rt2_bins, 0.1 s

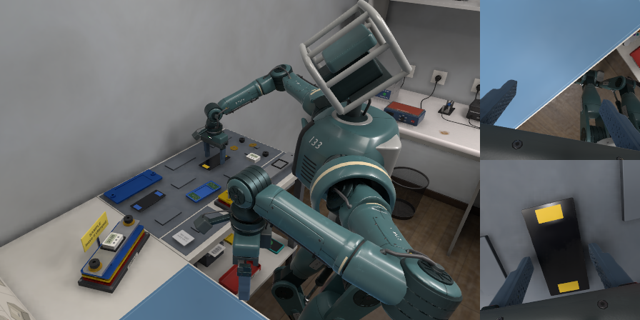R 451 -415 26, 0 -1 -100, 82 -57 0, 74. L 274 370 259, 0 0 -100, 0 -100 0, 110. Base. Camera 254 886 849, 6 -84 -54, -100 -8 2

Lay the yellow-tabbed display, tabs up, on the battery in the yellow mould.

0 128 128 127 128 128 128 83 128 128 128 128 128 128 0 128 128 128
